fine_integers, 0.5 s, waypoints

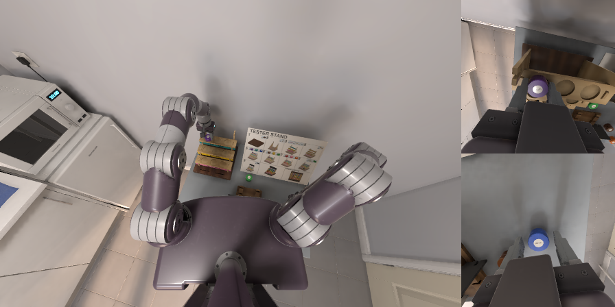R 190 -350 25, 1 0 -100, -23 -97 0, 62. L 564 136 169, 0 0 -100, -22 -97 0, 40. Base. Head 0 60. Camera 10 -2 926, 50 0 -87, 0 -100 0
18991,-34955,2543,31192,-3704,122,6191,56417,13581,16918,-31202,3527,7,3993,0,0,0,8,10465

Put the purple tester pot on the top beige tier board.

18991,-35009,2496,31180,-3709,143,4223,56425,13609,16932,-31210,3531,14,5493,-3,7,-1,3,10464
